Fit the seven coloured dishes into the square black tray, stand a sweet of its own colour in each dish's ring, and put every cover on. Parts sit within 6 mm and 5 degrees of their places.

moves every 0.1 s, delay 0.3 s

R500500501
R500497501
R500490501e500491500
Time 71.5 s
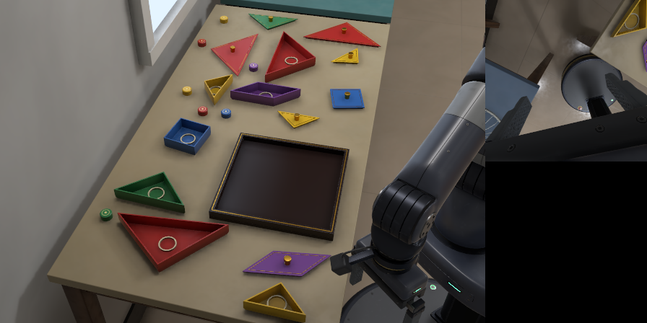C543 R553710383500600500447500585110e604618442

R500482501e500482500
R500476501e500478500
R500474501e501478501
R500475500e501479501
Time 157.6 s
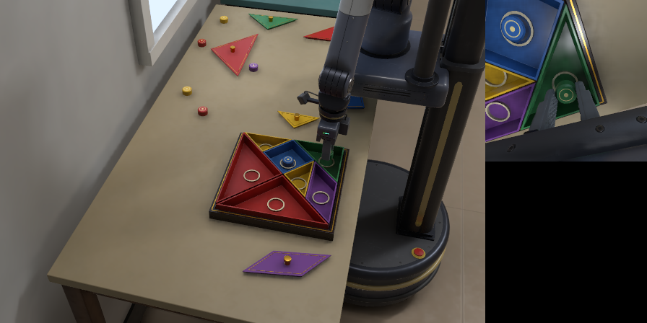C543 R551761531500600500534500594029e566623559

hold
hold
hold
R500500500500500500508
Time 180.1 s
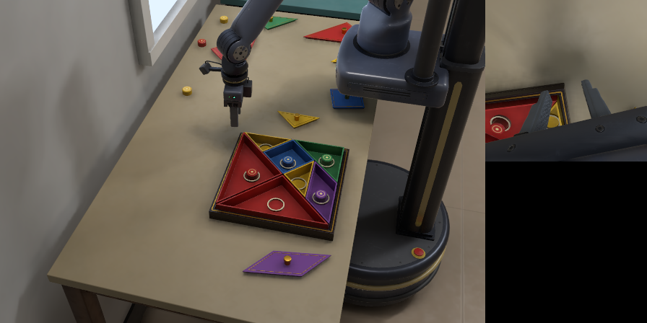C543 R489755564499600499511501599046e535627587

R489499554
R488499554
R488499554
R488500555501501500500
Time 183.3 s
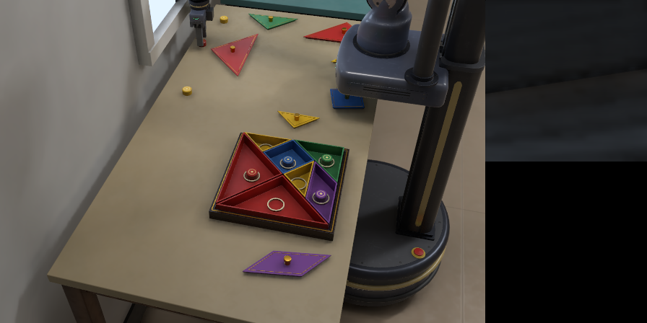C543 R459768685500600500514500599046e520657656

R501499500500500500481
hold
hold
hold
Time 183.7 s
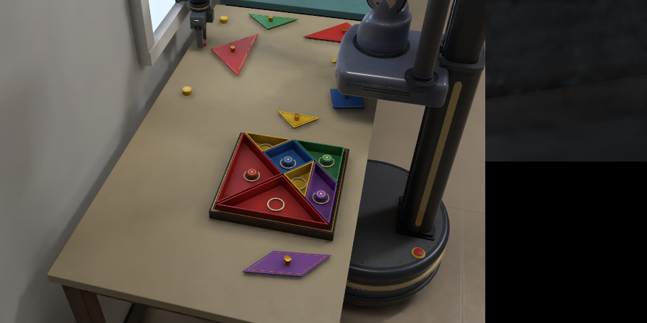C543 R459769685499600500514500599046e519658656

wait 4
R500500499
hold
hold
hold
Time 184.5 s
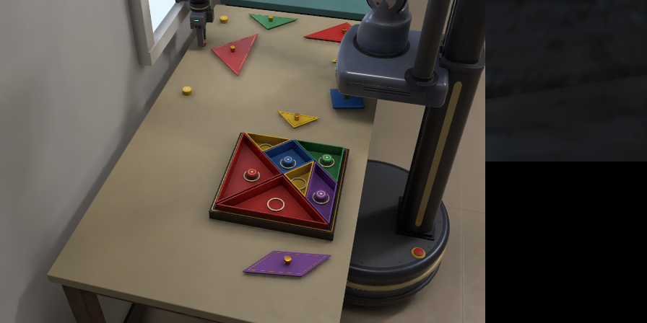C543 R459769685500600500514500599029e519658656

R501494499
R502486498
R503471491
R506461482
R510465468
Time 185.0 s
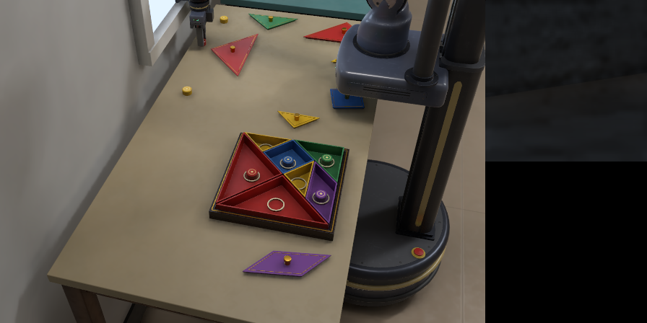C543 R459768684500600500514500599029e519657655

R513477456
R514489450
R516495449500499500500
R516498447
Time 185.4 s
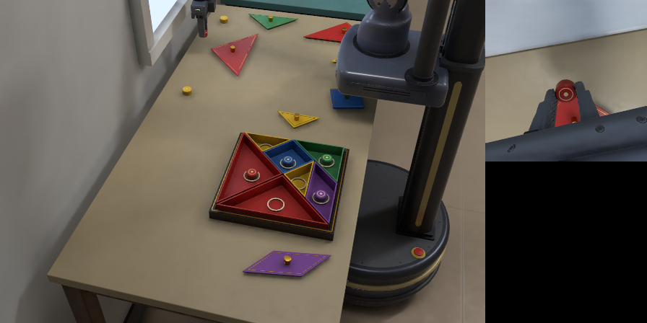C543 R462754674499600500514500599029e523644650

R516499447
R516500447
R516499448
R516499448
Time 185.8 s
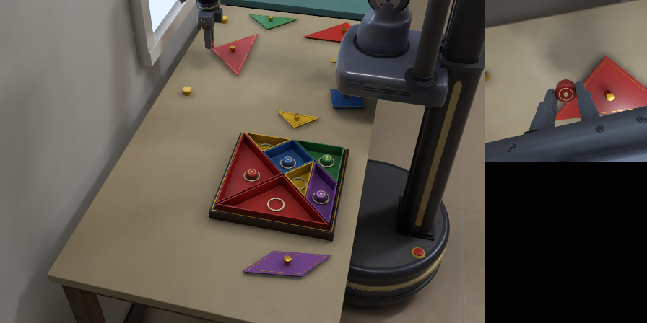C543 R469752652499600500513500599029e526633638

R516499448
R516500447499499500500
R515499448
R515499449
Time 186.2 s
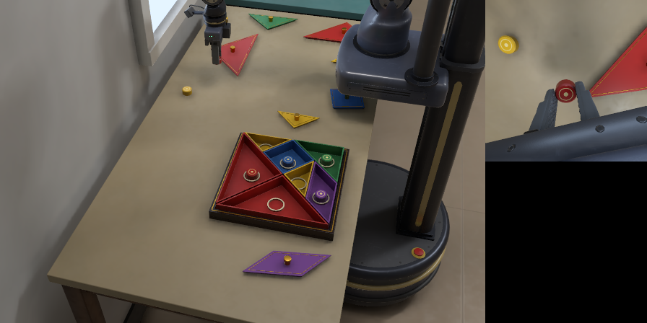C543 R476752629499600501514500599029e528627626

R515499449
R516500448500499500500
R516499448
R516499448
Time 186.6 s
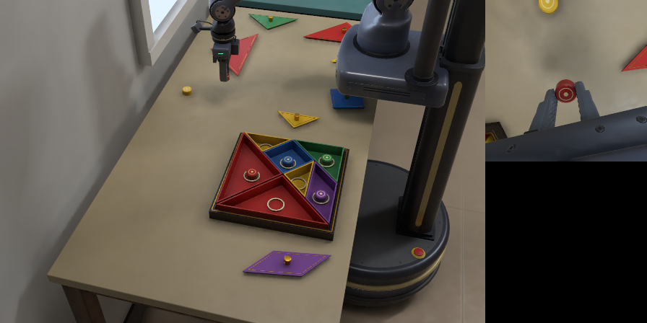C543 R482752606499600500513500599029e531624613

R516499448
R515499448
R515499449
R516500448499499500500
